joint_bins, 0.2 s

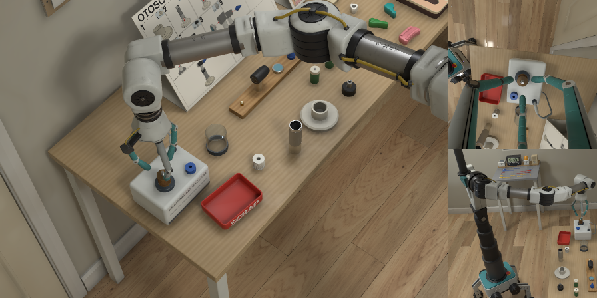R joints 77 42 -84 53 -96 82 -110, 665 -336 938, 0 0 -100, 51 -86 -1, 47, tips 0 -30 199, 26 15 199, -26 16 199. Torso joints 462. Base. Camera 362 588 2350, 9 -57 -82, -99 -8 -6

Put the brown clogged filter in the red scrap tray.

124 126 128 124 127 123 126 69 128 128 128 128 128 128 128 128 128 128 128 128 128
